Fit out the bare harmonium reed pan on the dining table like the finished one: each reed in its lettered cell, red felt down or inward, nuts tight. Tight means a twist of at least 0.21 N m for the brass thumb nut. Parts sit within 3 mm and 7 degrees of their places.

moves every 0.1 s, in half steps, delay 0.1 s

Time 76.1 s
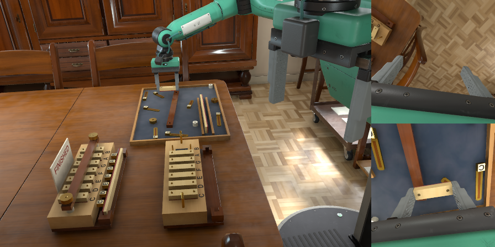C528 R475631568501600500400501502067e558551602 L535547341500600501549501413110e609531300

R513480394e463484473
R515482394e459482469
R515482394500498500500e459484467
R515482396e457484463
R515480396
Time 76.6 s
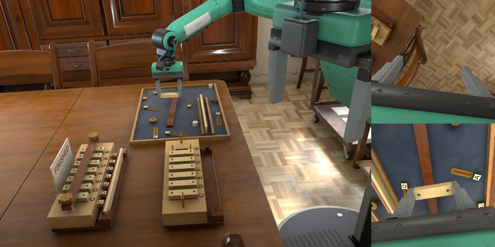C528 R479627539501600500400501501067e549547595 L535547341500600501549501413110e609531300

R515480396
R515482394498498500500
R515482394
R515482394e450484438
R515482396500498500500e450482432
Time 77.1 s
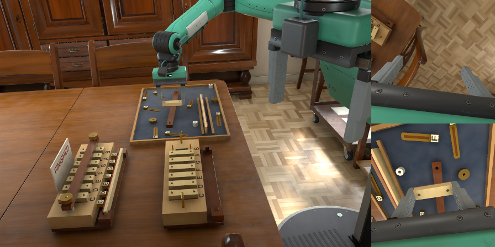C528 R483621507501600500400501500067e533542579 L535547341500600501549501413110e609531300

R515480396e452484428
R515482396e456488429
R515480396e458490425
R515482398e461490419
R515486396500498500500e463494415
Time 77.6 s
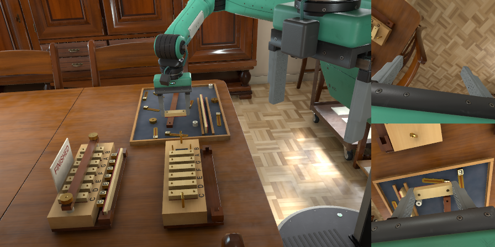C528 R486617481501600501400501500067e524539563 L535547340500600501549501413110e609531300

R515492396e467496413
R515506406e471506415
R511518422e478510429
R508526450
R505526478
